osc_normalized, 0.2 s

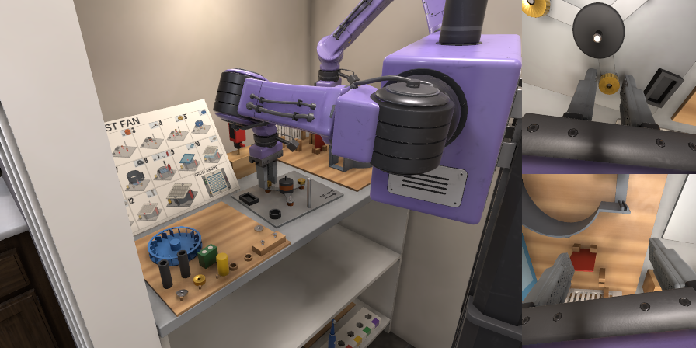R 432 -362 172, 0 0 -100, 0 100 0, 94. L 497 -77 42, 0 0 -100, 16 99 0, 32. Base. Camera -16 702 522, 51 -74 -44, -84 -55 -5

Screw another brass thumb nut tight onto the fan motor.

[0.000, 0.000, 0.000, 0.000, 0.000, 0.000, -1.00, 0.003, -0.002, -0.001, 0.001, 0.001, 0.648, 0.32, 0.000, 0.000, 0.000]
